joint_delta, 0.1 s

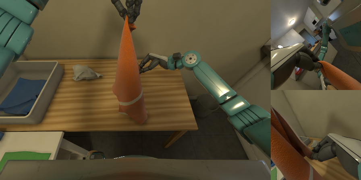R joints 40 25 -39 84 91 -51 19, 494 -17 361, -34 82 -47, 92 38 0, 0, tips 16 37 125, 21 50 126, 3 47 125. L joints 91 11 -52 54 123 -100 -61, 452 16 607, -17 -30 -94, 46 82 -34, 0, tips 16 -38 126, 21 -52 126, 5 -50 127. Torso joints 490. Base. Head 0 54. Camera 95 0 757, 58 0 -81, 0 -100 0

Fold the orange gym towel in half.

Rt502533485i498479490m502491495 Lt503467484i498520490m500513492 B500500500
